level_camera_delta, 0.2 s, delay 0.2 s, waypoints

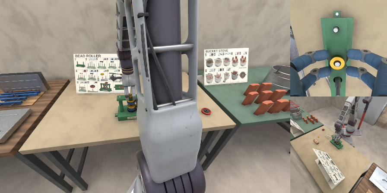R -83 393 523, 0 100 0, -15 0 99, 30, tips 18 -24 131, 18 22 131, -18 21 130, -18 -22 131. Head -56 37. Camera 530, 0 60 80, 100 0 0

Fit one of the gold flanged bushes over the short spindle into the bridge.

R500498500500501499494t500504499i500495498m500496498r500504498 E501500
